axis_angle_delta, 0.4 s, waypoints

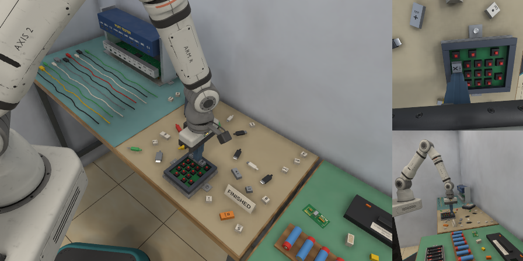R 269 -392 868, 0 0 -100, -80 61 0, 0. Base. Camera -259 -408 1479, 72 3 -69, 9 -100 4

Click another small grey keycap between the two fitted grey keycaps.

position: 0.0 -0.3 0.6; rotation: 0.64 0.65 0.41 0.6; gripper: 2.8
base: 0.0 0.0 0.0
